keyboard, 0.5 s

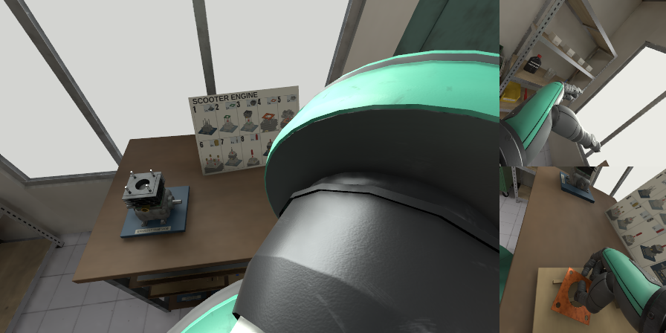R 190 635 367, -9 99 -13, -92 -3 40, 3, tips 18 33 106, 19 58 107, 6 43 72, -10 40 64, -21 39 58. L -552 125 -160, -6 9 99, 99 14 5, 96, tips 15 12 123, 21 -106 124, 4 -106 125, -13 -107 122, -28 -104 102. Base. Head -54 48. Camera 644, 0 74 67, 100 0 0

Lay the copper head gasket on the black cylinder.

R> r8 x3 thumb 0 2 0 index 0 -1 1 middle 0 0 -3 ring 0 1 -4 little -1 1 -3
